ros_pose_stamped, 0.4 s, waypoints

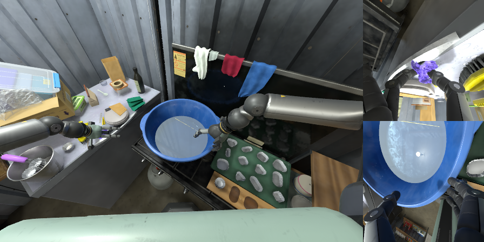R 457 -142 954, 13 38 -92, -32 -86 -40, 100, tips 0 -60 145, 23 58 147, 0 58 146, -23 58 147. L 577 474 878, 50 2 -87, -2 100 1, 16, tips 0 17 145, 23 -103 129, 0 -17 147, -23 -103 129. Base. Head -2 50. Camera 131 -2 1516, 64 -2 -77, -3 -100 0
right_pose: {position: {x: 0.4569, y: -0.1417, z: 0.9544}, orientation: {x: -0.964, y: 0.171, z: -0.033, w: 0.203}}
right_gripper: {position: 0.1004}
right_thumb: {thumb_x: 0.0000, thumb_y: -0.0599, thumb_z: 0.1447}
right_index: {index_x: 0.0230, index_y: 0.0582, index_z: 0.1468}
right_middle: {middle_x: 0.0000, middle_y: 0.0581, middle_z: 0.1464}
right_ring: {ring_x: -0.0230, ring_y: 0.0583, ring_z: 0.1468}
left_pose: {position: {x: 0.5768, y: 0.4741, z: 0.8781}, orientation: {x: -0.007, y: 0.966, z: 0.008, w: 0.259}}
left_gripper: {position: 0.0163}
left_thumb: {thumb_x: 0.0000, thumb_y: 0.0174, thumb_z: 0.1454}
left_index: {index_x: 0.0230, index_y: -0.1025, index_z: 0.1290}
left_middle: {middle_x: 0.0000, middle_y: -0.0166, middle_z: 0.1471}
left_ring: {ring_x: -0.0230, ring_y: -0.1025, ring_z: 0.1289}
base: {forward: 0.0000, left: 0.0000, turn_left: 0.000}
head: {pan: -0.033, tilt: 0.874}

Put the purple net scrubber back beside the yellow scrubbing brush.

right_pose: {position: {x: 0.4571, y: -0.1417, z: 0.9543}, orientation: {x: -0.964, y: 0.171, z: -0.032, w: 0.203}}
right_gripper: {position: 0.1003}
right_thumb: {thumb_x: 0.0000, thumb_y: -0.0600, thumb_z: 0.1446}
right_index: {index_x: 0.0230, index_y: 0.0581, index_z: 0.1469}
right_middle: {middle_x: 0.0000, middle_y: 0.0580, middle_z: 0.1462}
right_ring: {ring_x: -0.0230, ring_y: 0.0582, ring_z: 0.1469}
left_pose: {position: {x: 0.5764, y: 0.4732, z: 0.8759}, orientation: {x: -0.007, y: 0.966, z: 0.005, w: 0.258}}
left_gripper: {position: 0.0095}
left_thumb: {thumb_x: 0.0000, thumb_y: 0.0105, thumb_z: 0.1453}
left_index: {index_x: 0.0230, index_y: -0.1027, index_z: 0.1287}
left_middle: {middle_x: 0.0000, middle_y: -0.0156, middle_z: 0.1470}
left_ring: {ring_x: -0.0230, ring_y: -0.1026, ring_z: 0.1286}
base: {forward: 0.0000, left: 0.0001, turn_left: 0.000}
